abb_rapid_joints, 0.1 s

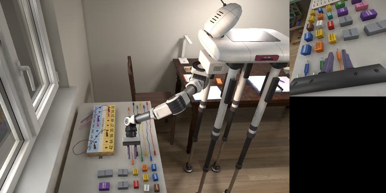R joints -56 96 129 95 -54 -88 40, 708 326 802, -1 78 -62, 100 0 -1, 25. Torso joints 673. Base. Camera 735 1275 1907, -8 -82 -56, -100 8 2
MoveAbsJ [-56.5,95.7,128.9,95.2,-53.8,-88.1,39.7], vmax, fine, tool0;
g_MoveTo 25.5;
Set_torso [672.6];
Set_base [0.0,0.0,0.0];

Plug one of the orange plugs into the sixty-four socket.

MoveAbsJ [-57.6,92.9,127.9,93.8,-51.1,-88.8,40.1], vmax, fine, tool0;
g_MoveTo 18.5;
